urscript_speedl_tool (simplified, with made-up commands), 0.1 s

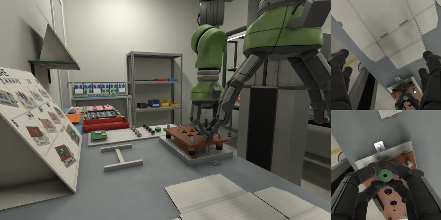R 118 150 509, 0 100 0, -100 0 -6, 0, tips 19 -7 147, 18 0 144, -18 5 146, -18 -1 144. L 164 55 272, 0 100 0, -98 0 19, 126, tips 18 74 147, 18 -74 147, -18 -74 147, -18 74 147. Base. Camera 228, 0 16 99, 100 1 0

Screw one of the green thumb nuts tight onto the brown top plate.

right: speedl(in_tool([0.000, 0.000, 0.000, 0.00, 0.00, 0.00]), a=5)
right: rq_move(255)
right: set_thumb([0.000, 0.000, 0.000])
right: set_index([0.000, 0.000, 0.000])
right: set_middle([0.000, 0.000, 0.000])
right: set_ring([0.000, 0.000, 0.000])
left: speedl(in_tool([0.000, 0.000, 0.000, 0.00, 0.00, 0.00]), a=5)
left: rq_move(0)
left: set_thumb([0.000, 0.000, 0.000])
left: set_index([0.000, 0.000, 0.000])
left: set_middle([0.000, 0.000, 0.000])
left: set_ring([0.000, 0.000, 0.000])
set_base([0.000, 0.000, 0.00])
